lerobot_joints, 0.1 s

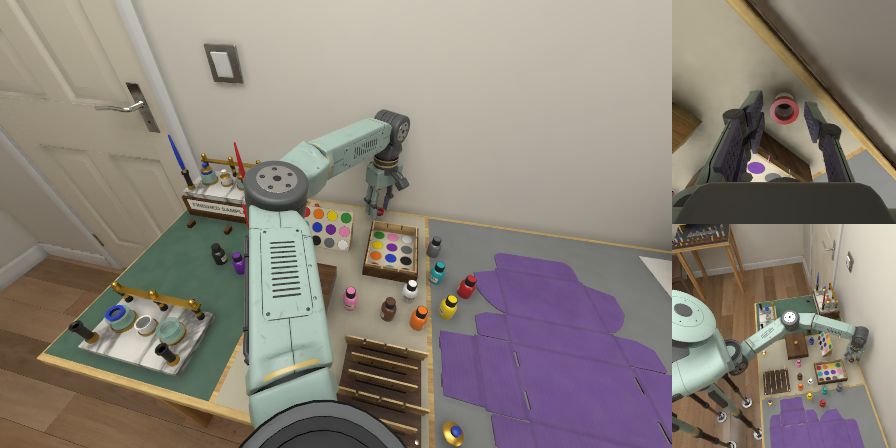R joints -13 100 97 64 78 88 105, 839 -207 40, 0 0 -100, 42 -91 0, 45. Torso joints 571. Base. Camera 238 -9 546, 73 -8 -68, -11 -99 0
{"j1.pos": -12.9, "j2.pos": 100.4, "j3.pos": 97.3, "j4.pos": 63.5, "j5.pos": 77.6, "j6.pos": 88.2, "j7.pos": 105.3, "grip.pos": 38, "t1.pos": 570.9, "forward.pos": 0.0, "left.pos": 0.0, "turn_left.pos": 0.0}

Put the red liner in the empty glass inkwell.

{"j1.pos": -12.9, "j2.pos": 100.4, "j3.pos": 97.3, "j4.pos": 63.5, "j5.pos": 77.6, "j6.pos": 88.2, "j7.pos": 105.3, "grip.pos": 22, "t1.pos": 570.9, "forward.pos": 0.0, "left.pos": 0.1, "turn_left.pos": 0.0}
